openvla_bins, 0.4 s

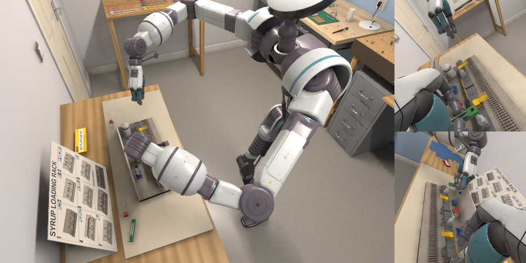R -285 -164 1344, 0 68 74, -11 73 -67, 10, tips 22 36 153, 23 80 155, 8 55 92. L -232 119 1170, 2 67 74, 44 66 -61, 2, tips 25 -42 133, 27 -73 135, 8 -55 79. Base. Camera 1958, -1 -68 -74

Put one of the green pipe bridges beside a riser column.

128 128 128 128 128 128 22 128 128 128 128 128 128 128 128 128 128 128 129 128 128 128 0 128 128 128 128 128 128 128 128 128 128 128 128
